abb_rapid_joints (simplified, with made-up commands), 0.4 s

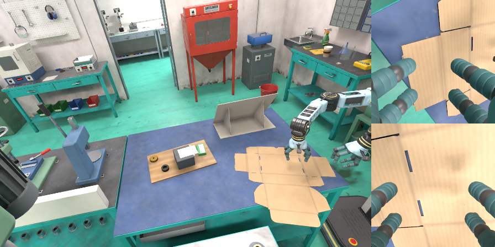R joints 88 11 -87 54 -87 93 -117, 563 -58 70, -11 6 -99, 94 -33 -12, 70, tips 19 -43 131, 19 43 131, -19 43 131, -19 -43 131. L joints 147 5 -131 130 -91 39 100, 391 19 99, 45 -7 -89, 85 -27 46, 34, tips 19 25 131, 19 -25 131, -19 -25 131, -19 25 131. Torso joints 672. Base. Camera 1070 717 936, 9 -81 -58, -99 -2 -13
T_ROB_R: MoveAbsJ [87.6,10.7,-87.2,54.2,-86.7,92.8,-116.8], v10, fine, tool0;
T_ROB_R: g_MoveTo 69.8;
T_ROB_R: Set_thumb [18.6,-43.1,130.9];
T_ROB_R: Set_index [18.6,42.9,130.8];
T_ROB_R: Set_middle [-18.6,43.0,130.8];
T_ROB_R: Set_ring [-18.6,-43.0,130.8];
T_ROB_L: MoveAbsJ [146.8,4.6,-131.4,130.2,-90.8,39.0,99.8], v10, fine, tool0;
T_ROB_L: g_MoveTo 33.6;
T_ROB_L: Set_thumb [18.6,25.0,131.2];
T_ROB_L: Set_index [18.6,-24.8,131.3];
T_ROB_L: Set_middle [-18.6,-24.8,131.3];
T_ROB_L: Set_ring [-18.6,24.9,131.3];
Set_torso [671.5];
Set_base [0.0,0.0,0.0];

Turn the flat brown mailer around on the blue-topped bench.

T_ROB_R: MoveAbsJ [88.0,9.2,-89.7,54.2,-91.5,89.0,-125.3], v60, fine, tool0;
T_ROB_R: g_MoveTo 70.0;
T_ROB_R: Set_thumb [18.6,-42.6,130.6];
T_ROB_R: Set_index [18.6,43.1,130.8];
T_ROB_R: Set_middle [-18.6,43.1,130.8];
T_ROB_R: Set_ring [-18.6,-43.1,130.8];
T_ROB_L: MoveAbsJ [144.4,-0.9,-133.1,132.4,-104.8,38.1,122.9], v80, fine, tool0;
T_ROB_L: g_MoveTo 34.4;
T_ROB_L: Set_thumb [18.6,25.4,131.3];
T_ROB_L: Set_index [18.6,-25.3,131.5];
T_ROB_L: Set_middle [-18.6,-25.3,131.5];
T_ROB_L: Set_ring [-18.6,25.3,131.4];
Set_base [0.0,0.1,0.0];
